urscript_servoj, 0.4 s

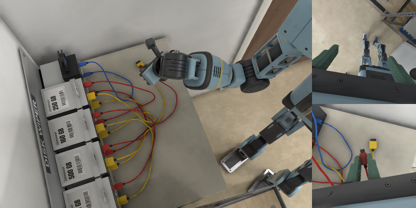R joints 13 4 33 116 -26 -98 39, 306 -561 90, 8 -58 -81, -99 -15 1, 15. L joints 111 50 -74 129 114 -104 83, 293 199 384, 0 0 -100, 0 -100 0, 110. Torso joints 519. Camera 599 -167 1030, -23 -27 -93, -75 66 0
servoj([0.2193, 0.0780, 0.5704, 2.0328, -0.4494, -1.7073, 0.6846]) # right
rq_move(221) # right
servoj([1.9355, 0.8753, -1.2974, 2.2466, 1.9928, -1.8170, 1.4470]) # left
rq_move(0) # left
set_torso([0.519])

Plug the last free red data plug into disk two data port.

servoj([0.2890, 0.0876, 0.3522, 2.0721, -0.3419, -1.7357, 0.5023]) # right
rq_move(255) # right
